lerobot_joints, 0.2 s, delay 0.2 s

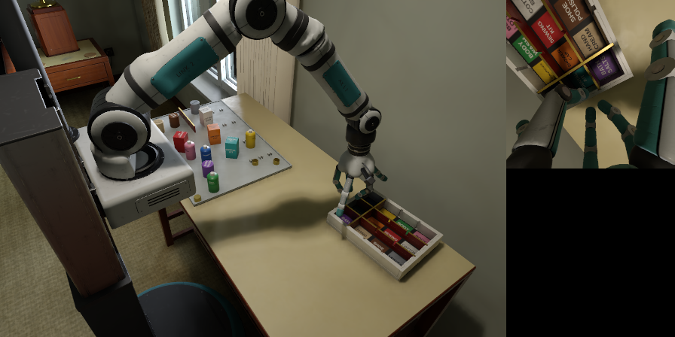R joints 19 48 92 -8 38 -111, 611 -215 91, 1 -9 -100, -13 99 -10, 23, tips 0 -18 147, 112 -36 130, 12 17 146, -12 17 147, -110 -36 132. Torso joints 773. Base. Camera -45 -661 799, 43 64 -64, 83 -55 0
{"j1.pos": 19.2, "j2.pos": 48.1, "j3.pos": 91.9, "j4.pos": -8.0, "j5.pos": 37.6, "j6.pos": -110.6, "grip.pos": 15, "thumb_x.pos": 0.0, "thumb_y.pos": -17.6, "thumb_z.pos": 146.9, "index_x.pos": 112.1, "index_y.pos": -36.4, "index_z.pos": 129.5, "middle_x.pos": 11.9, "middle_y.pos": 16.5, "middle_z.pos": 146.2, "ring_x.pos": -11.9, "ring_y.pos": 16.6, "ring_z.pos": 146.8, "little_x.pos": -110.1, "little_y.pos": -35.9, "little_z.pos": 131.7, "t1.pos": 773.3, "forward.pos": 0.0, "left.pos": 0.0, "turn_left.pos": 0.0}

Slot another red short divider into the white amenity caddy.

{"j1.pos": 9.3, "j2.pos": 40.6, "j3.pos": 104.4, "j4.pos": -4.3, "j5.pos": 33.9, "j6.pos": -114.4, "grip.pos": 13, "thumb_x.pos": 0.0, "thumb_y.pos": -17.8, "thumb_z.pos": 146.9, "index_x.pos": 112.2, "index_y.pos": -36.5, "index_z.pos": 129.3, "middle_x.pos": 10.9, "middle_y.pos": 14.5, "middle_z.pos": 146.8, "ring_x.pos": -10.8, "ring_y.pos": 15.1, "ring_z.pos": 146.5, "little_x.pos": -113.2, "little_y.pos": -37.0, "little_z.pos": 128.4, "t1.pos": 773.3, "forward.pos": 0.0, "left.pos": 0.1, "turn_left.pos": 0.0}
